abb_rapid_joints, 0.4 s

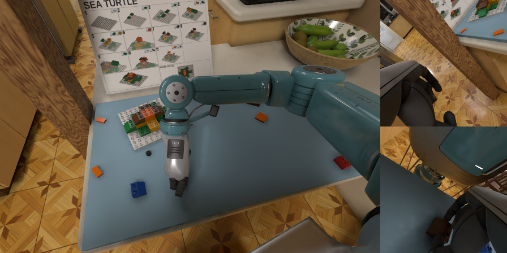R joints 81 32 -80 107 107 -85 -80, 373 -83 26, 0 0 -100, -88 48 0, 17, tips 17 23 107, 17 67 108, 7 43 74. L joints 98 101 -83 129 90 -53 3, 431 381 135, 0 0 -100, -91 42 0, 26, tips 16 -18 106, 16 -76 108, 6 -44 74. Torso joints 171. Base. Head -24 52. Camera 199 -30 471, 56 -25 -79, -41 -91 0
T_ROB_R: MoveAbsJ [81.3,32.3,-80.4,106.8,106.5,-85.4,-79.8], vmax, fine, tool0;
T_ROB_R: g_MoveTo 17.3;
T_ROB_R: Set_thumb [16.8,23.1,106.5];
T_ROB_R: Set_index [17.1,67.3,108.1];
T_ROB_R: Set_middle [6.6,43.4,73.9];
T_ROB_L: MoveAbsJ [98.3,101.3,-82.5,128.6,89.8,-52.8,3.1], vmax, fine, tool0;
T_ROB_L: g_MoveTo 26.3;
T_ROB_L: Set_thumb [16.1,-18.5,106.0];
T_ROB_L: Set_index [16.2,-75.6,107.7];
T_ROB_L: Set_middle [6.4,-43.8,74.4];
Set_torso [171.4];
Set_base [0.0,0.0,0.0];
Set_head [-24.0,52.1];

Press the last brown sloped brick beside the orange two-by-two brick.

T_ROB_R: g_MoveTo 1.2;
T_ROB_R: Set_thumb [16.7,30.2,104.5];
T_ROB_R: Set_index [18.2,59.8,104.9];
T_ROB_R: Set_middle [6.6,43.4,71.4];
T_ROB_L: g_MoveTo 26.6;
T_ROB_L: Set_thumb [16.0,-18.4,106.0];
T_ROB_L: Set_index [16.2,-75.7,107.7];
T_ROB_L: Set_middle [6.4,-43.5,74.0];
Set_base [0.2,0.0,0.0];
